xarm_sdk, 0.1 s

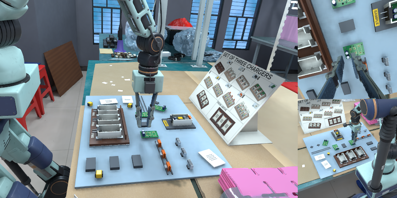R 467 -29 77, 0 0 -100, 100 -3 0, 22. Base. Camera 290 -722 489, 24 88 -41, 97 -23 8
arm.set_servo_cartesian([467.4, -28.7, 76.9, 179.9, 0.3, 88.0])
arm.set_gripper_position(136)
base.move(0.0, 0.0, 0.0)

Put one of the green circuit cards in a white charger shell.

arm.set_servo_cartesian([467.5, -28.7, 67.8, 179.8, 0.3, 88.0])
base.move(0.0, -0.1, 0.0)
